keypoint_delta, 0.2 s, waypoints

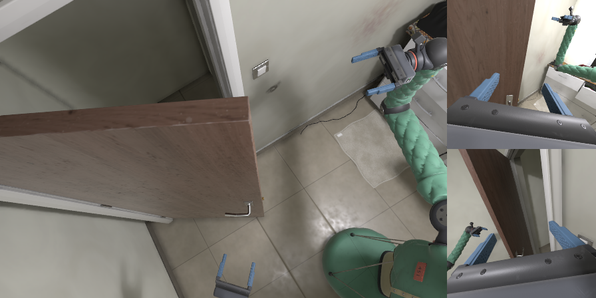R 310 770 465, -98 7 -20, -20 2 98, 110. L -100 999 -81, 25 11 96, 96 8 -26, 89. Camera 2345, -14 94 31, 99 15 0

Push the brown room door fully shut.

R500501500500499501500499501 L515515553393548516547552471
